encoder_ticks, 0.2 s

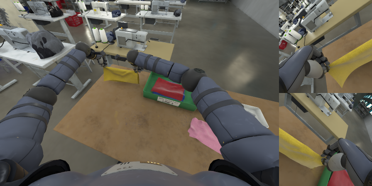R joints 79 2 -84 60 40 -76 73, 694 24 160, 5 -1 -100, 98 -19 5, 0, tips 16 45 122, 22 57 126, 4 56 124, -13 51 122, -28 53 109. L joints 67 33 -52 61 55 -61 8, 744 274 174, 5 -1 -100, -98 19 -6, 0, tips 16 -44 122, 20 -56 125, 4 -53 124, -13 -51 122, -27 -52 109. Torso joints 717. Base. Head 0 52. Camera 126 0 621, 61 0 -79, 0 -100 0
2947,2076,1095,2735,2499,1184,2882,0,16,45,122,22,57,126,4,56,124,-13,51,122,-28,53,109,2807,2423,1458,2741,2675,1356,2142,0,16,-44,122,20,-56,125,4,-53,124,-13,-51,122,-27,-52,109,717,0,0,2048,2047,2640

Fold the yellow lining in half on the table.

2952,2094,1098,2793,2500,1152,2899,0,17,57,117,21,45,121,4,53,123,-13,51,122,-28,53,109,2800,2466,1443,2812,2681,1341,2185,0,17,-58,116,20,-45,121,4,-50,122,-13,-51,122,-27,-52,109,715,0,0,2048,2046,2640
